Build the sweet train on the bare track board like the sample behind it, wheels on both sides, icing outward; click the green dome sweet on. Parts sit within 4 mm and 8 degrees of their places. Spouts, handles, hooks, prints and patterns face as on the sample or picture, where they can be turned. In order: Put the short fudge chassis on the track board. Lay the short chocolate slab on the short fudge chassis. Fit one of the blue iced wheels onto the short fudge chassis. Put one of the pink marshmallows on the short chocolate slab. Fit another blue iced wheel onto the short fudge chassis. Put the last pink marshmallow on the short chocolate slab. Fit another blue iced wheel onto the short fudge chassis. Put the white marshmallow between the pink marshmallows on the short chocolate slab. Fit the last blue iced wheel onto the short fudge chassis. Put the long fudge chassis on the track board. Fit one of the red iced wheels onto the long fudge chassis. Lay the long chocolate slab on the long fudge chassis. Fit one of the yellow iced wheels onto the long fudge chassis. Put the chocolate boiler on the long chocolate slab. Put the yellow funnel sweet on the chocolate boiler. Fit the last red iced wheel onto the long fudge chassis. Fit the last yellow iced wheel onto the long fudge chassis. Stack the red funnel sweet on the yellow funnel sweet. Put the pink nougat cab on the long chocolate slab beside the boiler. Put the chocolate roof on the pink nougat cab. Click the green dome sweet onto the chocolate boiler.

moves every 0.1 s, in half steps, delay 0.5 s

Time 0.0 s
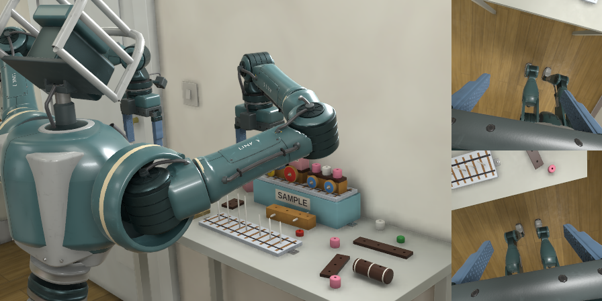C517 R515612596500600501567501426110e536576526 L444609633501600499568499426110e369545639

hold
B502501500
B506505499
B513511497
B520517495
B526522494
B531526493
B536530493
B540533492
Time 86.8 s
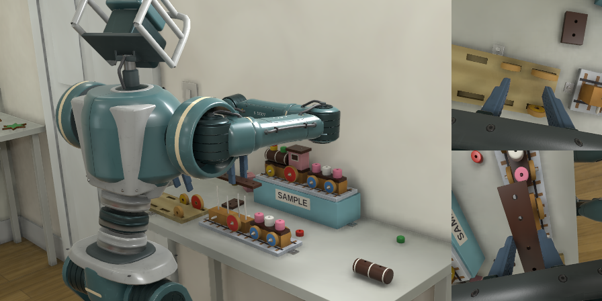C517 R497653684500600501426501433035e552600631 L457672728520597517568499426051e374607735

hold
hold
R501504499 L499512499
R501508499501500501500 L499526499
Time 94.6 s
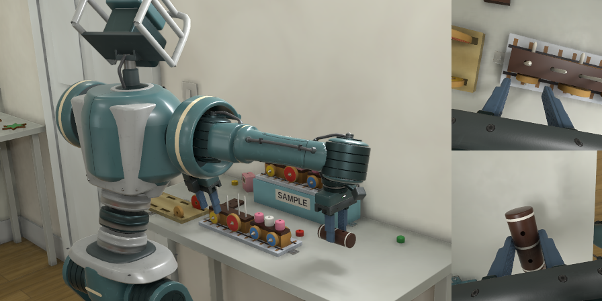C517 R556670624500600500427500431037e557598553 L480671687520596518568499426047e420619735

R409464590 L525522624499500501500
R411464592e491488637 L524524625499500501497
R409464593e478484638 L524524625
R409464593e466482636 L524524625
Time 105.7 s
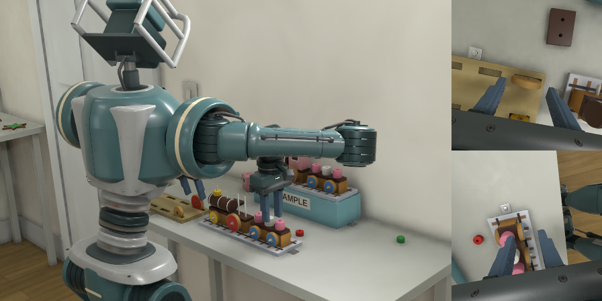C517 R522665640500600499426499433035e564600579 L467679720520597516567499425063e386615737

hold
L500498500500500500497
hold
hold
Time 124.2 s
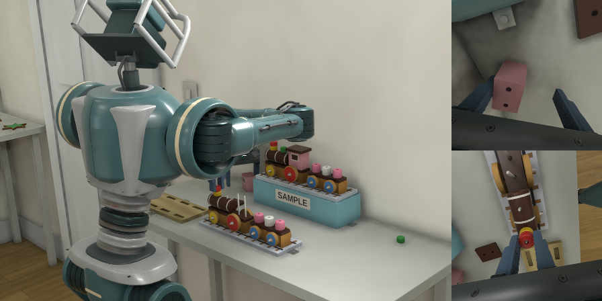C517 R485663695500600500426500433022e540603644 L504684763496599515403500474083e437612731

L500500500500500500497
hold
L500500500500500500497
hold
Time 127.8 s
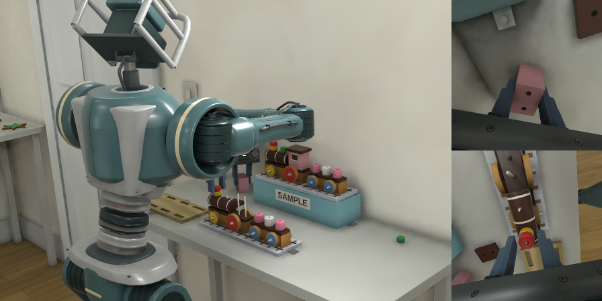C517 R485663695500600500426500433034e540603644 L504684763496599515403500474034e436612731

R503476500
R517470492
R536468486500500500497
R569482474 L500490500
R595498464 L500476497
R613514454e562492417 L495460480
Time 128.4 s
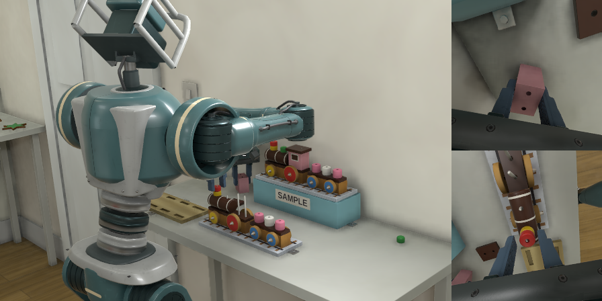C517 R485661695500600500426500433034e540602644 L504684763496599515403500474034e436612731

R619520452e558498407 L489450456500498500500e467472520
R622522452e551504406 L480448423500492500500e460470521
R622522452 L474450399500486500500e463474519
R623526453 L470458380500480500500e467482514
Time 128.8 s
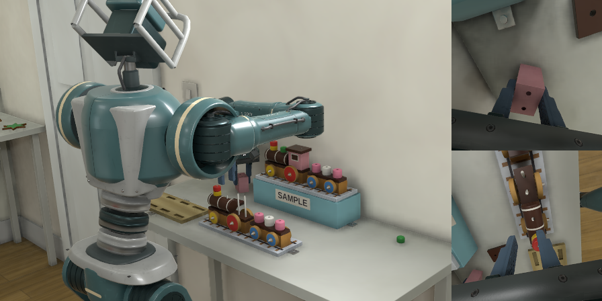C517 R498657691500600501426501433031e549599635 L503682763496599515403500474034e436611732

R623524453 L473458377500476500500
R622522452 L479460375499476501500
R622522452 L487460375499476501500
R623524453499500499500 L496460373499474501500
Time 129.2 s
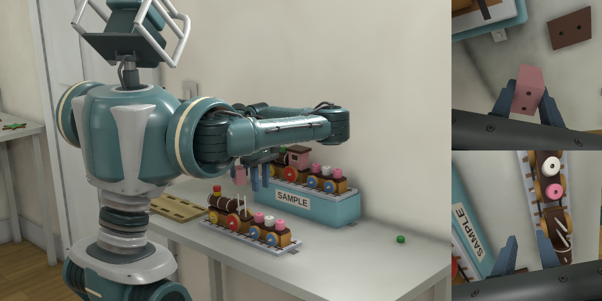C517 R523661681500600501426500433031e560599615 L500672749495599516405500469034e428606736

R622524455 L504460373499474501500e554492479
R620522453 L513460373499476501500e565490472
R622522452 L520462375499476501500e573488464
R622522452 L524464379497478500500e579476456
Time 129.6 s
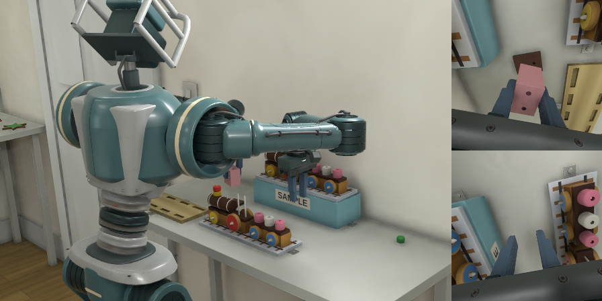C517 R549666671500600501426500433031e564601597 L495663723493599515411501454034e427604737

R623524453500500500500 L526466388497482500500e577462453
R618524456e499508499 L521476409500488500500
R612524459e500504514 L516486433
R592520466 L510500461
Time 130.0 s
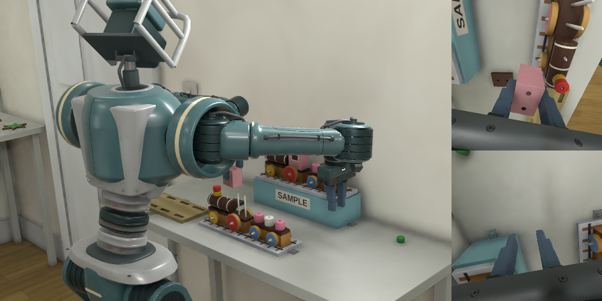C517 R575671661500600500426500433031e565602588 L497655697490599513421500439034e440602731

R567524473 L503516483
R539522486 L503512497
R516522496 L500506500
R503514500
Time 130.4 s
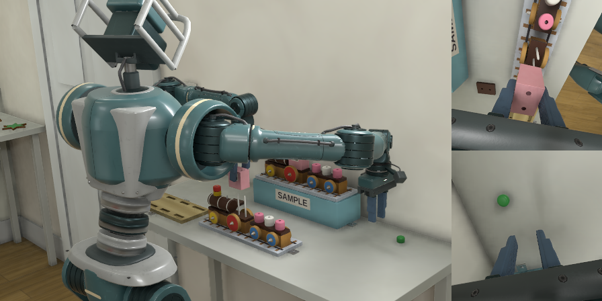C517 R600675651500600501426500433031e565603587 L502650678489599512427500432034e453595722

hold
R499500501
hold
hold
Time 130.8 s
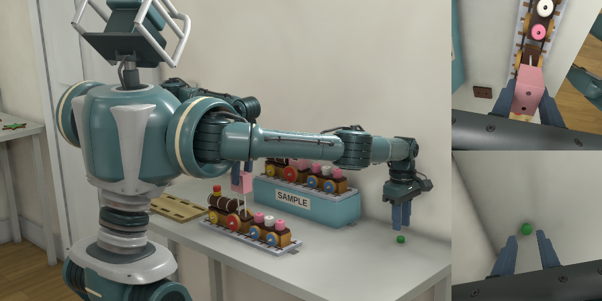C517 R609680647500600501426500433031e564606590 L503652675489599512427500432034e455597721

R500500500 L500502500
L499508499
L499514499
L499520499
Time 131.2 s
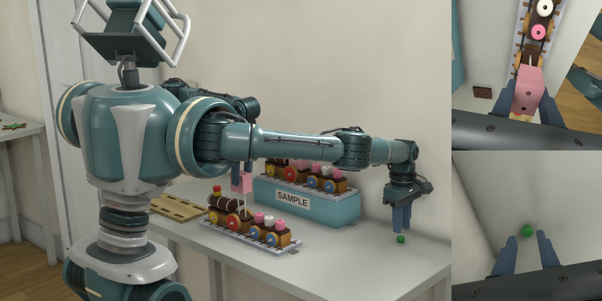C517 R609681648501600501426501433031e564606590 L502652675489599512427500432034e454597721

L500530500
L500540500
L500546500
L500548500
L500546500
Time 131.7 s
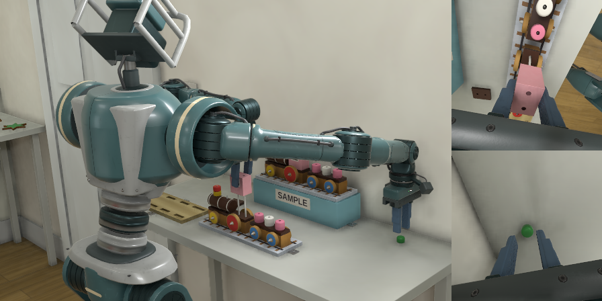C517 R609681648501600501426501433031e564606590 L502654675489599512427500432034e454598721

L500542500
L500530500
L500518500
hold
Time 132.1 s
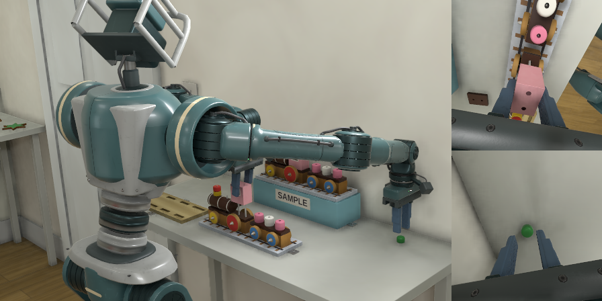C517 R609681648501600501426501433031e564606590 L502663675488599512427500432034e454603721

hold
hold
L500502500500500500511
hold
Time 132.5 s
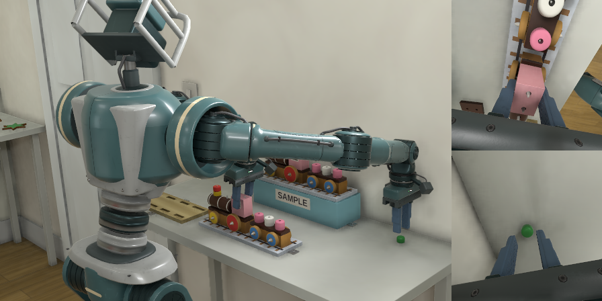C517 R609681648501600501426501433031e564606590 L502670675489599512427500432034e454607720

hold
hold
hold
L500498500
L500496500
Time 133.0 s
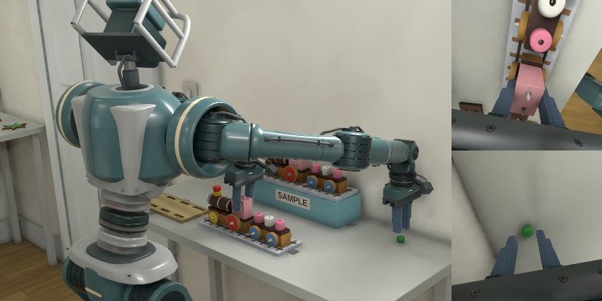C517 R609681648501600501426501433031e564606590 L502671675489599512427500432043e454607720

L500486500
L499476501
L500462508
L498452518500502500512
L496462542499512499500
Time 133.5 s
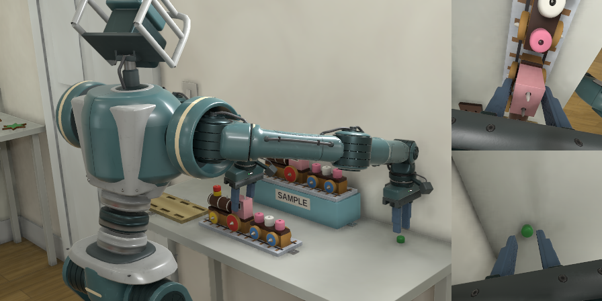C517 R609681648501600501426501433031e564606590 L502671675489599512427500432045e454607720

L492482562496524498500
L493498569496538498500
L495506562496548498500
L494510555494554497500
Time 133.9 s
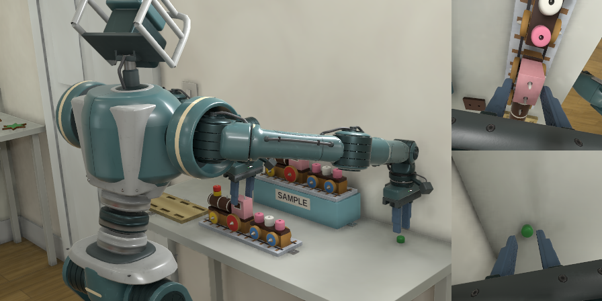C517 R609681648501600501426501433031e564606590 L502663677489599512426500432051e453603722

L495512554494556497500
L494512552494556497500
L495512554494554500500
L494512552494554500500
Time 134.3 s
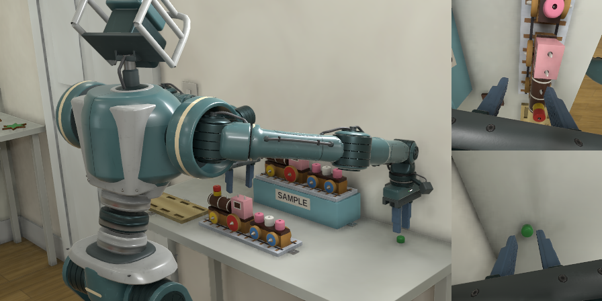C517 R609681648501600501426501433031e564606590 L501662690493599511412499453057e444601729

L494512552494556500500
L494512552494556500500
L493510554494556503500
L493512554494556503500
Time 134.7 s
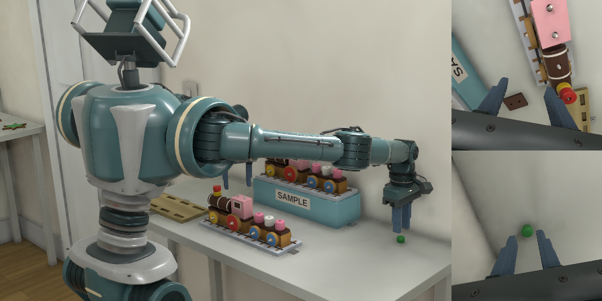C517 R609681648501600501426501433031e564606590 L500664701499600508400500490057e435602734

L493514554494554503500e477498508
L492522559494552503500e479500506
L492528568497546503500
L492544559499530501500
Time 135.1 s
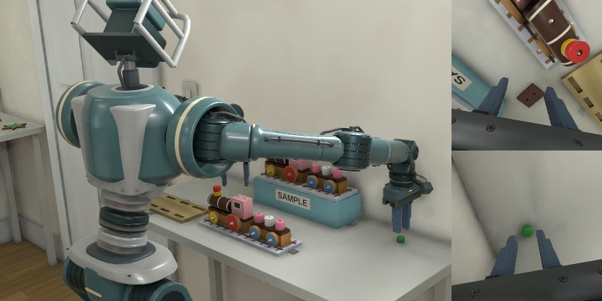C517 R609681648501600501426501433031e564606590 L498666712501600504404500530057e428602737

L493556542
L495552521500502500500
L498538507
L501520501
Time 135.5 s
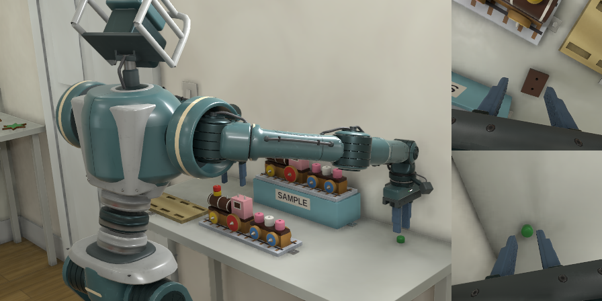C517 R609681648501600501426501433031e564606590 L497671724500600499421500562057e424603738

hold
hold
hold
hold
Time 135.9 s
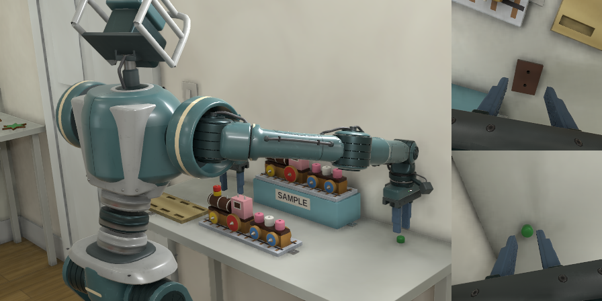C517 R609681648501600501426501433031e564606590 L496681730500600499425501566057e423608737

L501508499
L501520499
L500532500
L500538500500500500497
L500532500
L500522500
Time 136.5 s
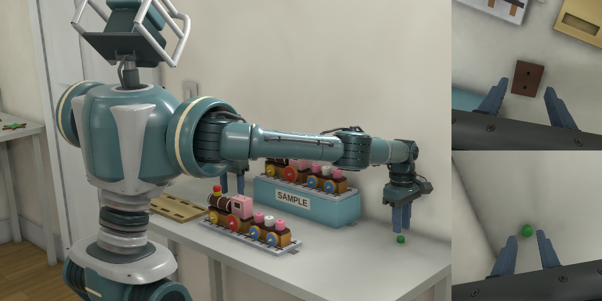C517 R609681648501600501426501433031e564606590 L496682730500600499425500566057e423608737

L500510500500500500497
hold
L500500500500500500497
hold
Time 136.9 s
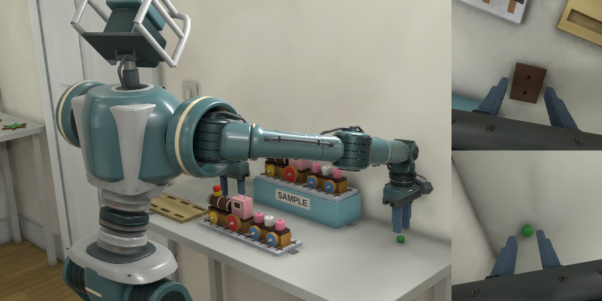C517 R609681648501600501426501433031e564606590 L496688730500600499425500566054e424612736

L500500500500500500497
hold
hold
L500488500
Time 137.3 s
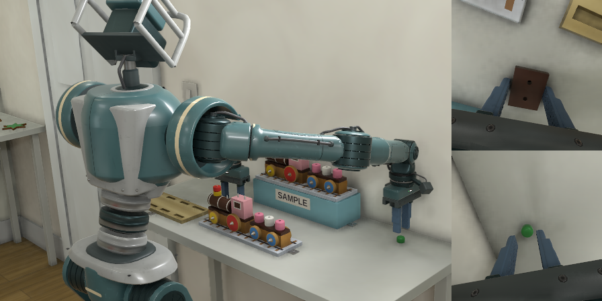C517 R609681648501600501426501433031e564606590 L496690730500600499425500566048e424613736

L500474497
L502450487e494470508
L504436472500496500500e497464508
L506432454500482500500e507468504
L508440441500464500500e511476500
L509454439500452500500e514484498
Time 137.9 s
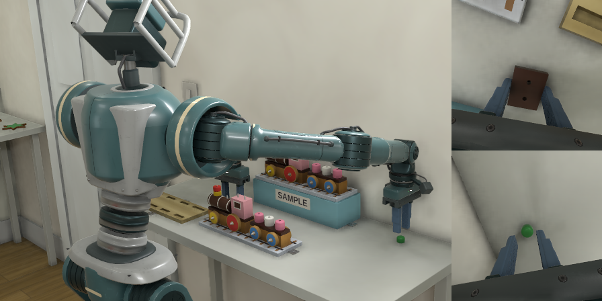C517 R609681648501600501426501433031e564606590 L496689730500600499425500566047e424612736

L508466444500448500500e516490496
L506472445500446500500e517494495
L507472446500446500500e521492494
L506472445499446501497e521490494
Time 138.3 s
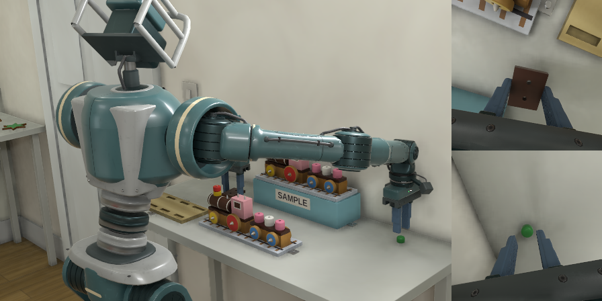C517 R609681648501600501426501433031e564606590 L497676723500600499419500559047e425605737

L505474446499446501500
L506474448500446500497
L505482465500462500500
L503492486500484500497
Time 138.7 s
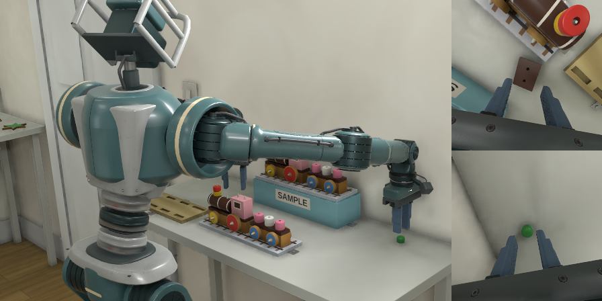C517 R609681648501600501426501433031e564606590 L498669711500600500403500526045e428603736

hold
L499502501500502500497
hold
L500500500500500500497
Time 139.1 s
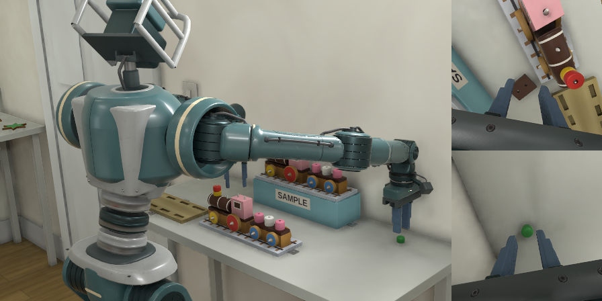C517 R609681648501600501426501433031e564606590 L499663700500600500401500488039e433602735

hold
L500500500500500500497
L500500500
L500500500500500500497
